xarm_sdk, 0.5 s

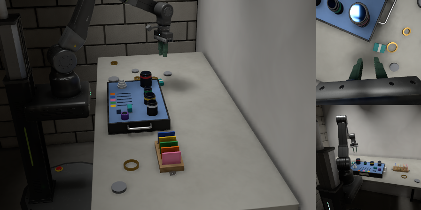R 565 119 193, -5 -10 -99, -46 88 -6, 27. Base. Camera 314 -1698 903, 11 87 -49, 99 -13 -1
arm.set_servo_cartesian([565.2, 119.1, 193.3, -176.3, -4.9, -152.7])
arm.set_gripper_position(210)
base.move(0.0, 0.0, 0.0)

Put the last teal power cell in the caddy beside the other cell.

arm.set_servo_cartesian([557.3, 141.5, 194.5, -171.3, -17.9, -131.6])
arm.set_gripper_position(457)
base.move(0.0, -0.1, 0.0)
